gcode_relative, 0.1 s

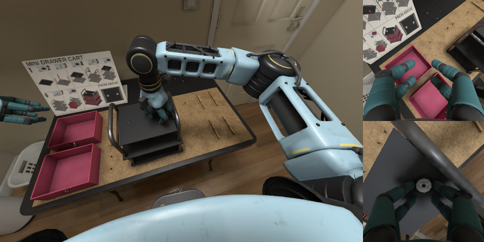R 416 19 229, 0 0 -100, -67 -74 0, 31, tips 18 -24 131, 19 24 131, -19 24 131, -19 -24 131. L 469 409 278, 47 -33 -82, -58 -82 0, 30, tips 19 22 131, 19 -24 131, -19 -23 131, -19 22 131. Base. Camera 124 -12 591, 57 -11 -82, -19 -98 0

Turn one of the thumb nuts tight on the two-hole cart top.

T1 G91 G1 X0.0 Y0.0 Z0.0 A0.0 B0.0 C0.0 S21.6
T1 M100 (index) 0.0 -1.2 -0.5
T1 M100 (middle) 0.0 -1.1 -0.5
T2 G91 G1 X0.0 Y0.0 Z0.0 A0.0 B0.0 C0.0 S29.7
